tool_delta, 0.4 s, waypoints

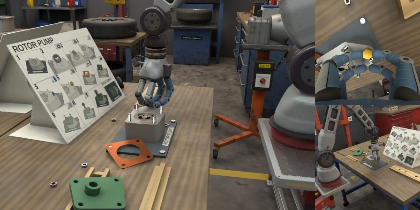R -5 334 905, -1 100 0, 62 0 78, 17, tips 18 -17 131, 18 17 131, -18 11 128, -18 -10 129. Base. Camera 405, 0 34 94, 100 -1 0

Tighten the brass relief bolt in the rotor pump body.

R499501496500500490502t500499500i500501501m500498499r500502499 B500500500
